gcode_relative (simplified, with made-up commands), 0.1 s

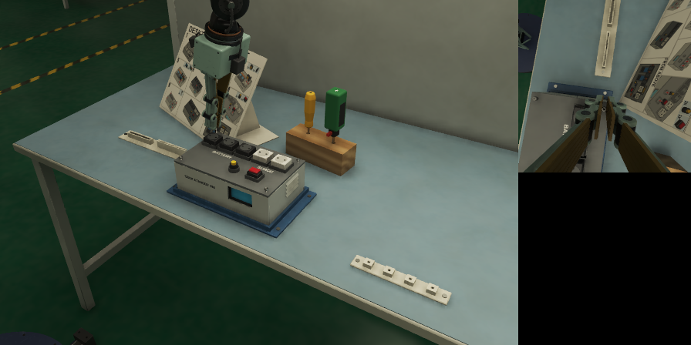R 685 -344 149, 0 22 -97, 100 1 1, 8. Base. Camera -196 -1096 759, 68 47 -56, 56 -83 -2

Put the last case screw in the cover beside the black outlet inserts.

G91 G1 X0.0 Y-0.1 Z-1.0 A0.2 B0.2 C0.0 S5.5
